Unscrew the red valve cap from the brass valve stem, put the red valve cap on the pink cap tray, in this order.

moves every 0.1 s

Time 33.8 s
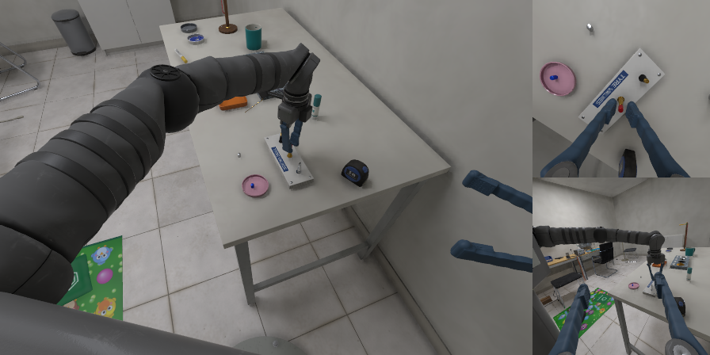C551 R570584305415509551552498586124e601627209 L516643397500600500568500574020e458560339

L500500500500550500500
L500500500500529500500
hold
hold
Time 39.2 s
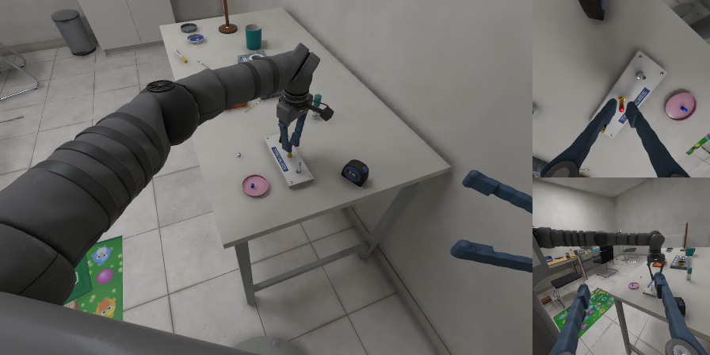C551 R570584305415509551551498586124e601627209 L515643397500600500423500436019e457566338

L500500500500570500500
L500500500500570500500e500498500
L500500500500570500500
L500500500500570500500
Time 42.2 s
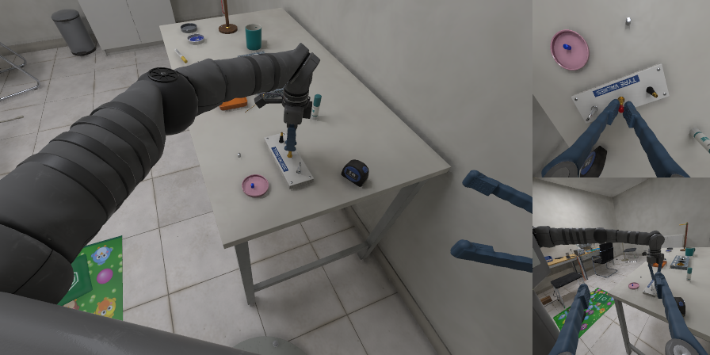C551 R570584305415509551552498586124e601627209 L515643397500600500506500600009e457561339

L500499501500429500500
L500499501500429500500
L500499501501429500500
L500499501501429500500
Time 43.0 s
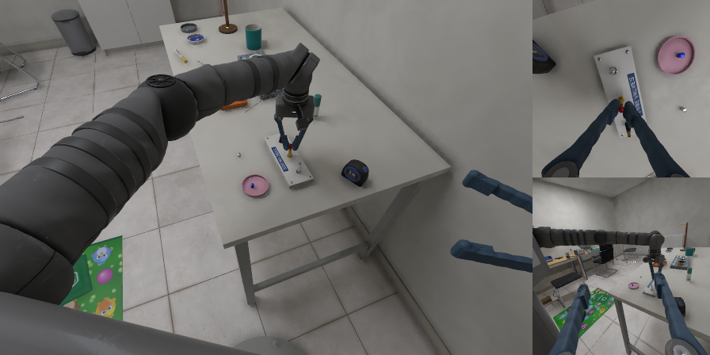C551 R570584305415509551551498586124e601627209 L515643396500600500400500495009e457564339

L500499501500429500500
L500499502500429500500
L500499501500430500500
L500499501500430500500
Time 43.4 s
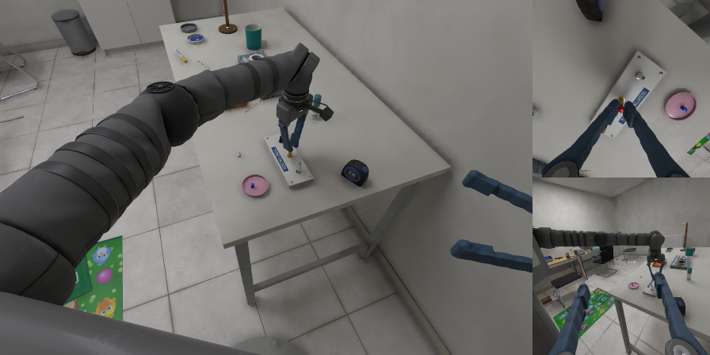C551 R570584305415509551551498586124e601627209 L516643396500600500436500423009e457566338

L499499501500429500500
L499499501500429500500
L499499501500429500500
L499499501500429500500
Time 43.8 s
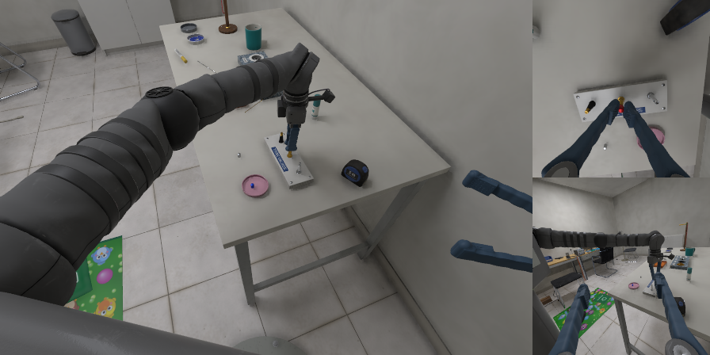C551 R570584305415509551551498586124e601627209 L516643397500600500515500401009e456568338

L500499501500429500500
L500499501500429500500
L500499501500433500500e503509497
L499498500500453500500
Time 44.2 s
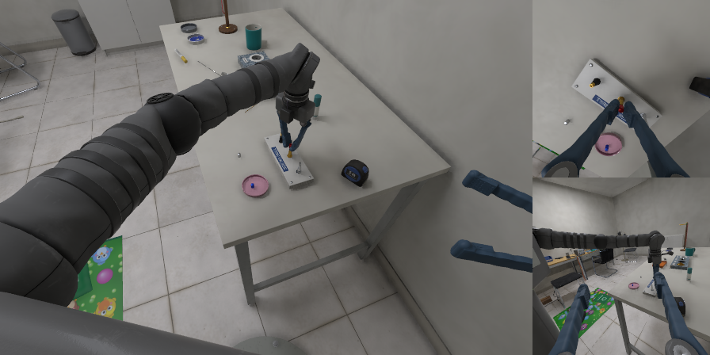C551 R570584305415509551551498586124e601627209 L516643397500600500582500443009e457571337

L500496500500475500500
hold
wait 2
L500497500500500500510
L500498500
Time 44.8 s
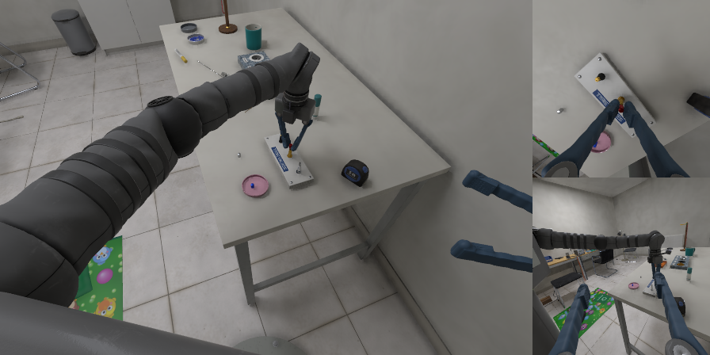C551 R570584304415509551552499586124e601627209 L516643397500600500589500454009e457572337

L500499500
L500500500500504500500
L500500500500523500500
L499502500500545500500
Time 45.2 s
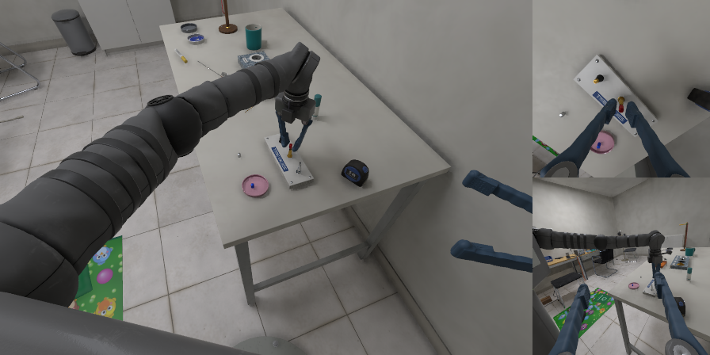C551 R570584305415509551552498586124e601627209 L516643397500600500582500443019e457571337

L499501500500562500500
L500501500500568500500
L500500500500570500500
L500500500500570500500
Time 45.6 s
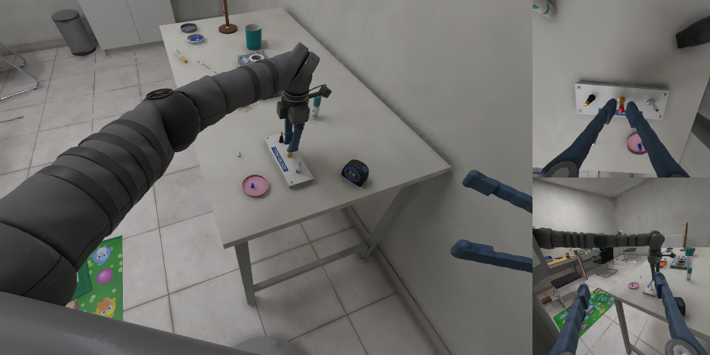C551 R570584305415509551552498586124e601627209 L516643397500600500517500401019e457569338

L499500500500570500500
L500500500500569500500
L500500500500569500500
L500500500500570500500
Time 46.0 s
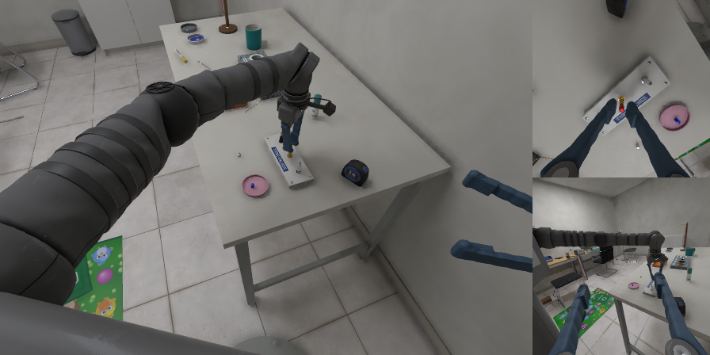C551 R570584305415509551552498586124e601627209 L516643397500600500439500421019e457566338

L500500500500570500500
L500500500500570500500
L500500500500570500500
L500500500500570500500
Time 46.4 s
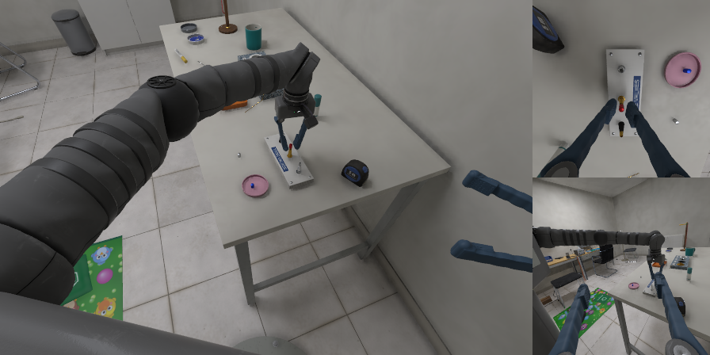C551 R570584305415509551551498586124e601627209 L516643397500600500400500491019e457564339

L500500500500570500500e499498501
L500500500500570500500
L500500500500570500500
L500500500500570500500
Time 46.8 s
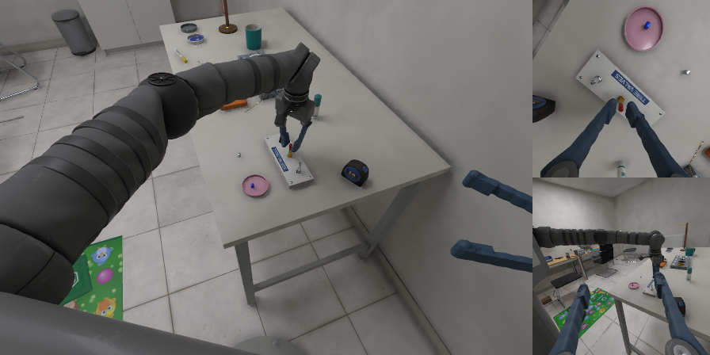C551 R570584305415509551551498586124e601627209 L515643397500600500426500567019e457563339

L500500500500570500500
L500500500500569500500
L500500500500569500500
L500500500499570500500
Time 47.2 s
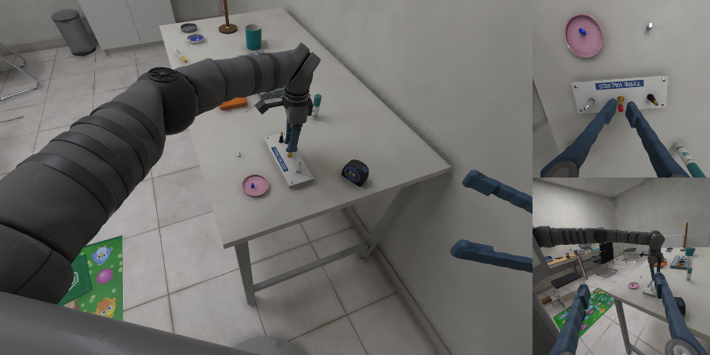C551 R570584305415509551551498586124e601627209 L516643397500600501499499600019e457561339

L500500500499570500500
L500500500499570500500
L500499500500570499500
L500500500500570499500
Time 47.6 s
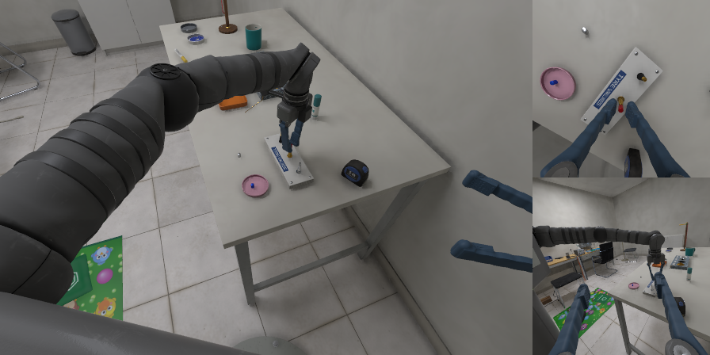C551 R570584305415509551551498586124e601627209 L516643397500600500573500568019e458559339

L500500500500570500500
L500500500500566500481
L500500500500549500500
L500500500500528500500
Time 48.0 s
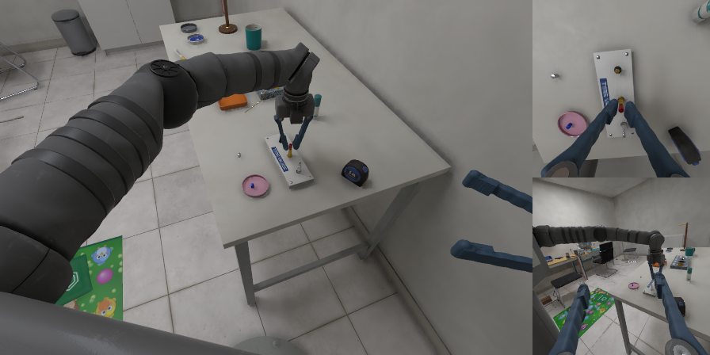C551 R570584305415509551551498586124e601627209 L516643397500600500600500505009e458558339

L500500500500511500500
hold
hold
hold
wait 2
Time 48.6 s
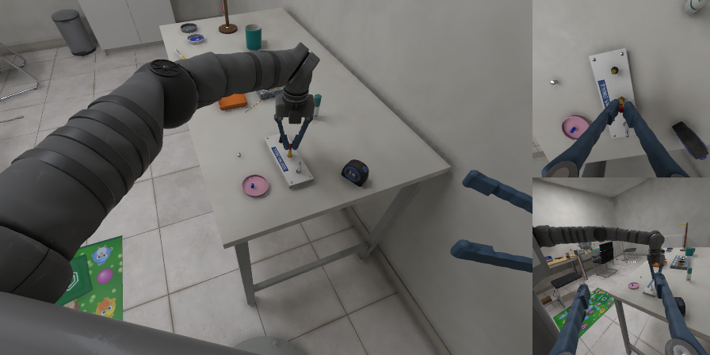C551 R570584305415509551551498586124e601627209 L516643397500600500600500500009e458558339

L500500500500477500500
L500500500500454500500
L500500500500436500500e499506500
L500500500500431500500e498507500
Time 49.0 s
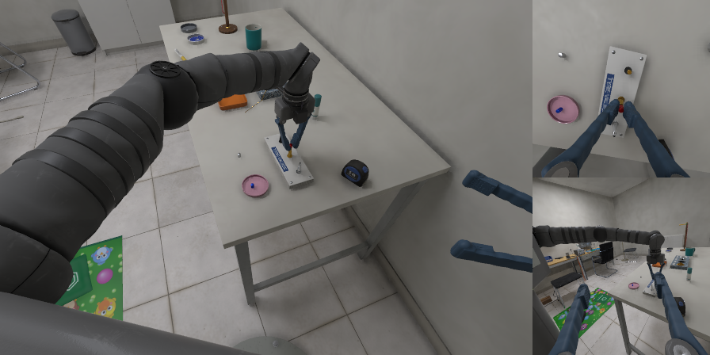C551 R570584305415509551551498586124e601627209 L515643397500600500587500549009e458558339

L500500500500430500500
L500500500500430500500
L500500500500430500500
L501500500500430500500
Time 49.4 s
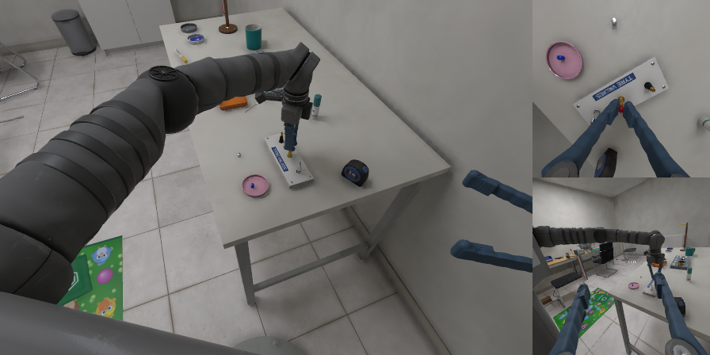C551 R570584305415509551552498586124e601627209 L515643397500600500523500597009e458560339

L501500500500430500500
L501500501500430500500
L501500501501430500500
L501500501501429500500
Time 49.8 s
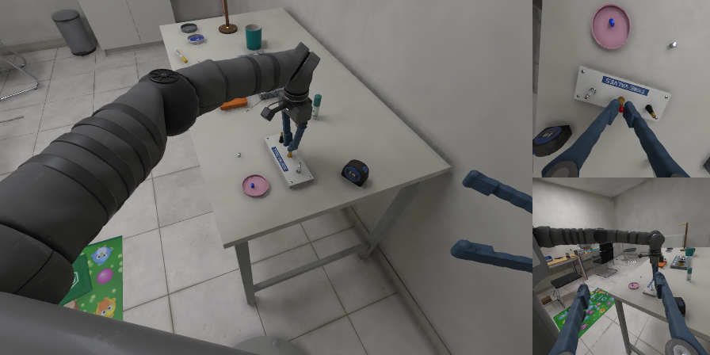C551 R570584305415509551552498586124e601627209 L515643396499600500444500583009e458561339

L501500501501429500500
L500500501500430500500
L500500501500430500500e499508499
L500500502500430500500
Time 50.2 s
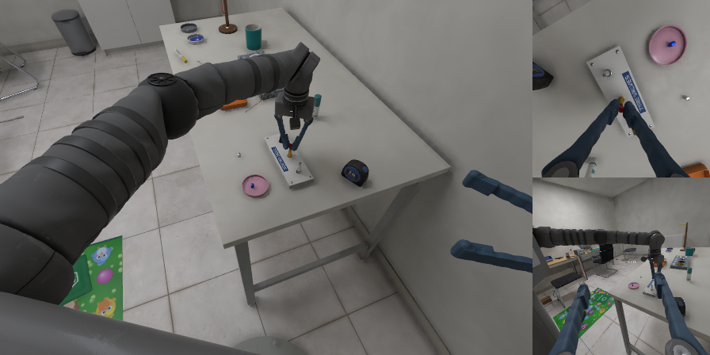C551 R570584305415509551552498586124e601627209 L515643396500600499401500514009e457563339

L500500502501429500500
L500500502501430500500
L500500502501430500500
L500500502500430500500
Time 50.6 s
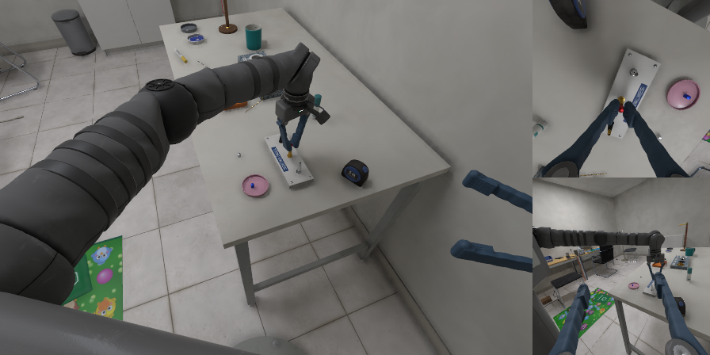C551 R570584305415509551551498586124e601627209 L516643396500600500423500437009e457565339

L499500501500429500500
L499499501500429500500
L499499501500430500500
L499499501500430500500
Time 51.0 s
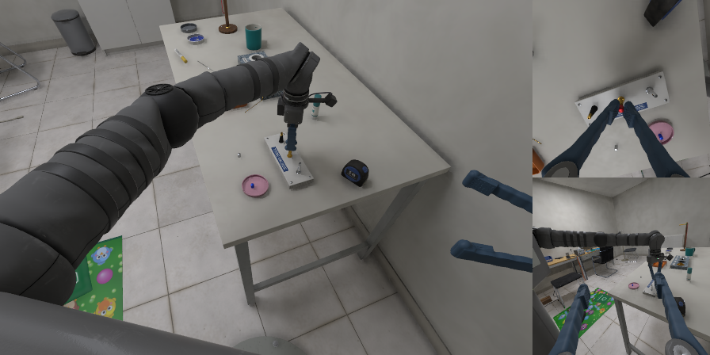C551 R570584305415509551551498586124e601627209 L516643396500600500495500400009e456567338

L499499501500430500500e502509497
L499499501500429500500
L499499501500429500500
L500500500500433500500
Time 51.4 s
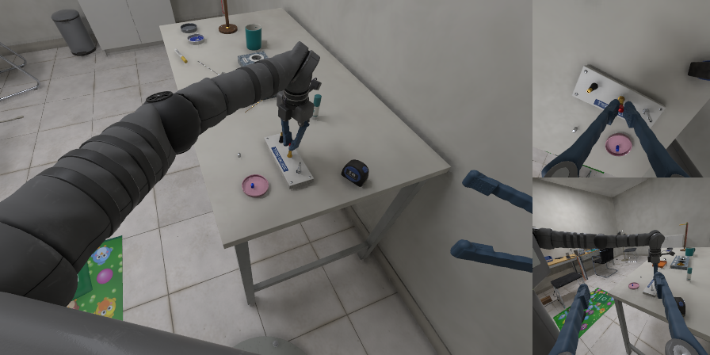C551 R570584305415509551551498586124e601627209 L516642397500600500571500429009e457570338

L500500500500453500500
L500498500
L500498500500492500500
hold
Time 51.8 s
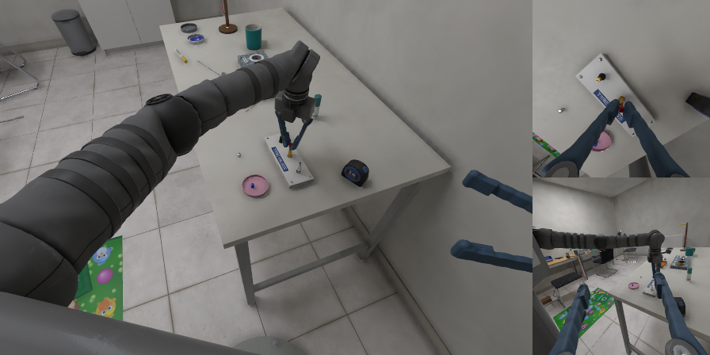C551 R570584305415509551551498586124e601627209 L515642397500600500589500454009e457571337

hold
hold
L500495500500503500500
L499489499500505500500
L497480497500508500500
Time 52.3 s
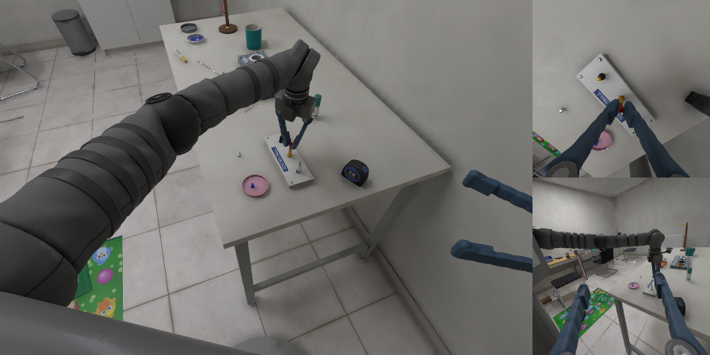C551 R570584305415509551552498586124e601627209 L516640397500600500588500452009e456570338

L492476492500511500500
L484480482499515500500
L474489471499518500500
L465501463499521500500
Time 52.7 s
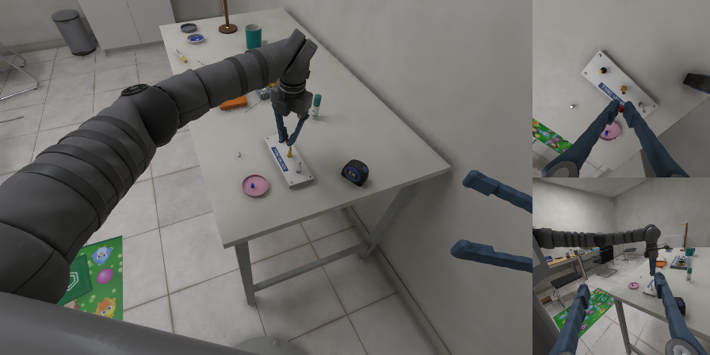C551 R570584305415509551552498586124e601627209 L511634392500600501579501439009e445568340

L461511458499523500500
L461520457498524500500
L463527459498524500500
L469531465498522501500
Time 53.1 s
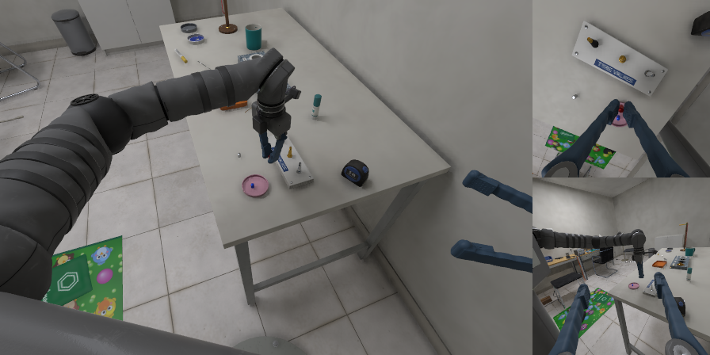C551 R570584305415509551552498586124e601627209 L498639378500600501560501420009e424572338

L476533473499520501500
L485530483499515500500
L492525491499511500500
L497516497
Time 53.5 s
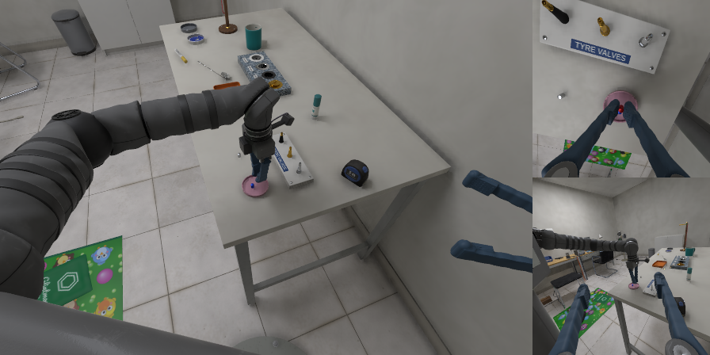C551 R570584305415509551552498586124e601627209 L492649371500600500543500410009e417577335

L499507499500503500500
L500502500
hold
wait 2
L500502500
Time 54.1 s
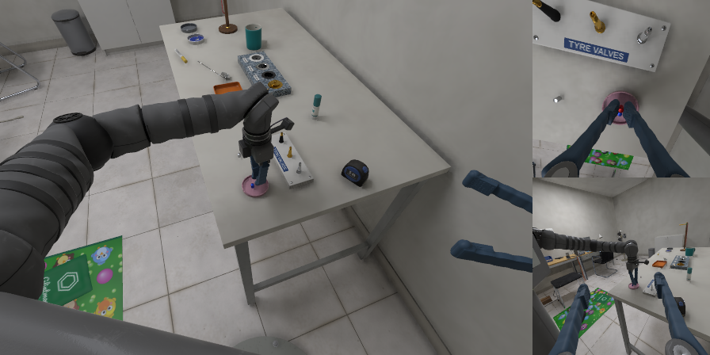C551 R570584305415509551551498586124e601627209 L491651371500600500540500409009e417578334

L500504500
L500506500
L500506500
L501506500
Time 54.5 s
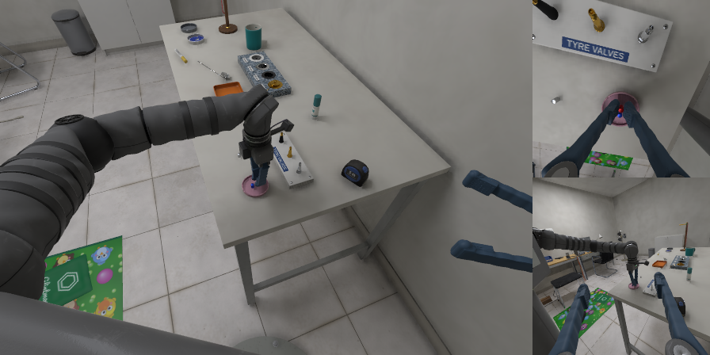C551 R570584305415509551552498586124e601627209 L491653371500600500541500409009e417579334

L501506501
L501506501
L500505500
L500505500
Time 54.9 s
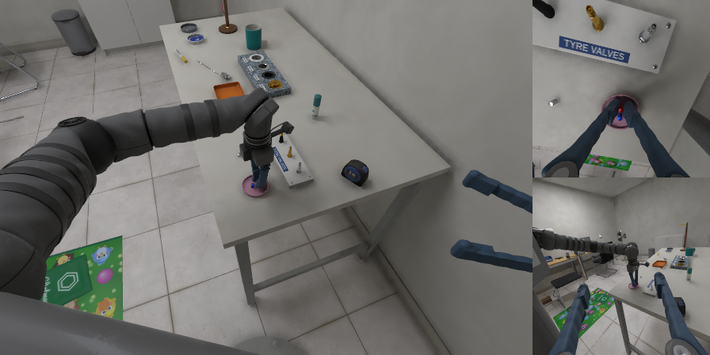C551 R570584305415509551552498586124e601627209 L492655371500600500541500409009e417580334

L500504500
L500504500
L500504500
L500504500
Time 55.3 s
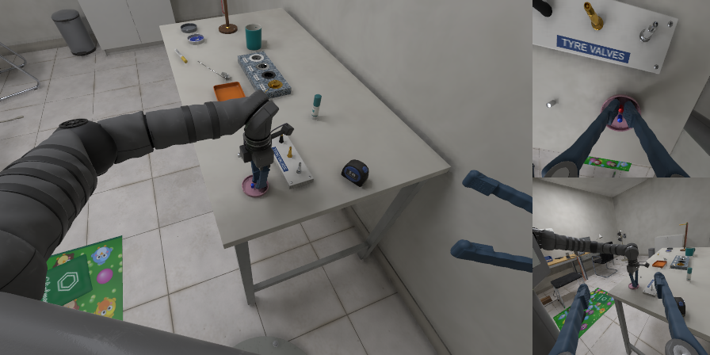C551 R570584305415509551551498586124e601627209 L492656371500600500541500409009e417581334

L500500500
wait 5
L500500500500500500510
L500500500500500500507
hold
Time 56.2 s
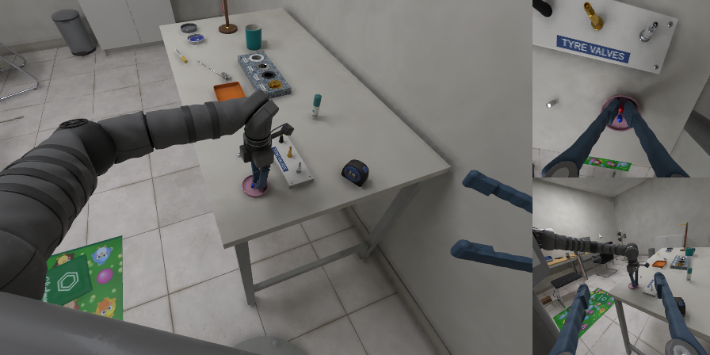C551 R570584305415509551551498586124e601627209 L492656371500600500541500409009e418581334

hold
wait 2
L500499500
L500495500
L500489500
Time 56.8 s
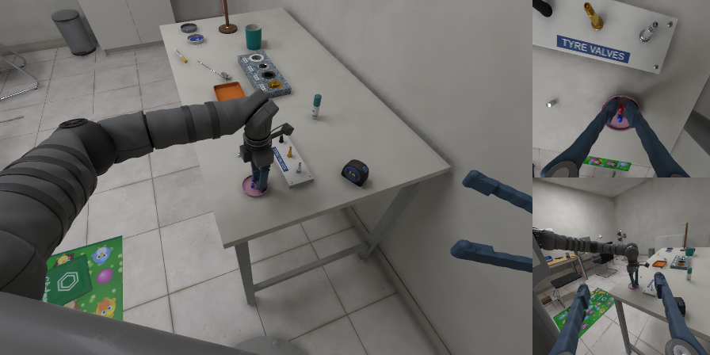C551 R570584305415509551551498586124e601627209 L492655371500600500541500409016e417580334

L500482500
L500473500503500499500
L500460500509500496500
L499448499515500494536
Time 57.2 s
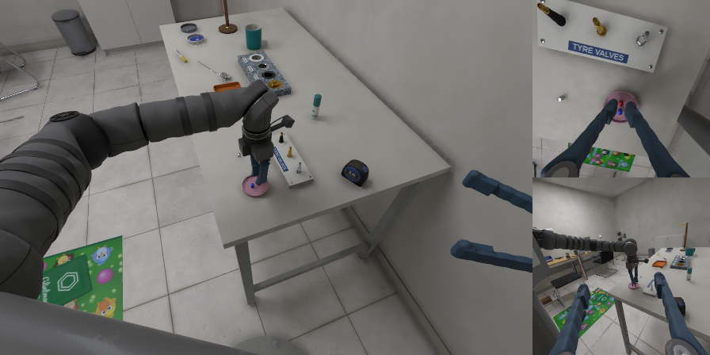C551 R570584305415509551551498586124e601627209 L492647371501600503541503409016e415577334

L498440496519500492500
L497440493519500492540
L496448491517500492540
L496462491512500494540
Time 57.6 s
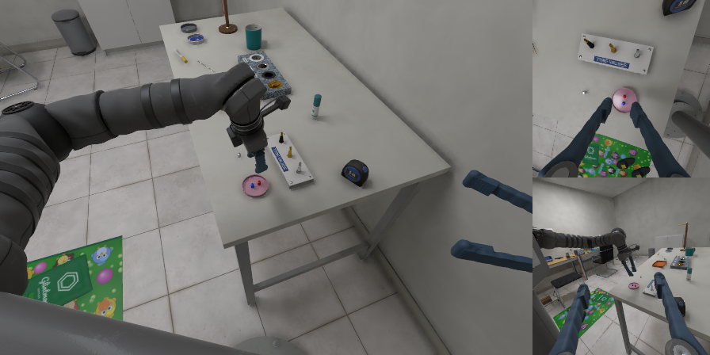C551 R570584305415509551551498586124e601627209 L491627369511596525542519411050e403570332

L498479494507500496520
hold
hold
L500500500
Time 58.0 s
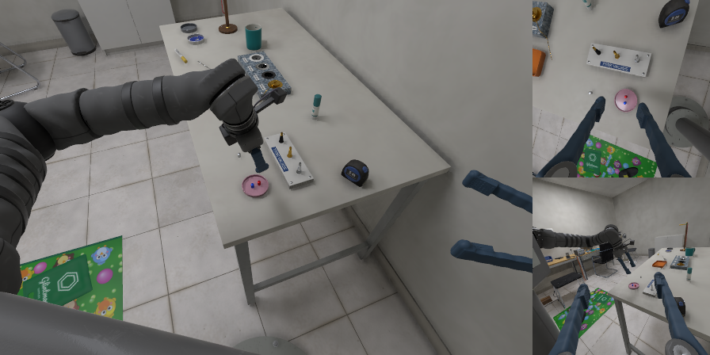C551 R570584305415509551552498586124e601627209 L490622367514594532542523412069e399569331

hold
hold
hold
hold
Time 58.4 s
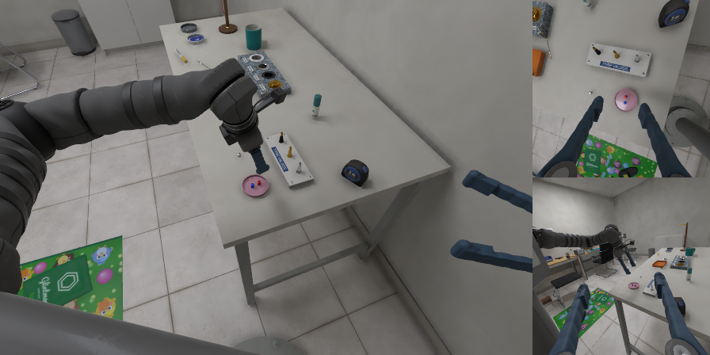C551 R570584305415509551551498586124e601627209 L490622367514594531542523412070e399569331

hold
hold
hold
hold
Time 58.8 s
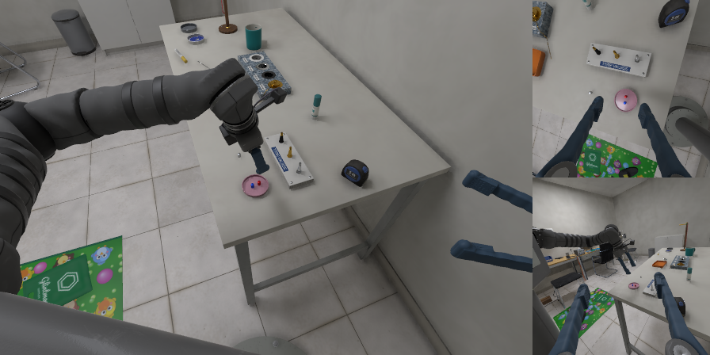C551 R570584305415509551551498586124e601627209 L490622367514594531542523412070e400569331

done
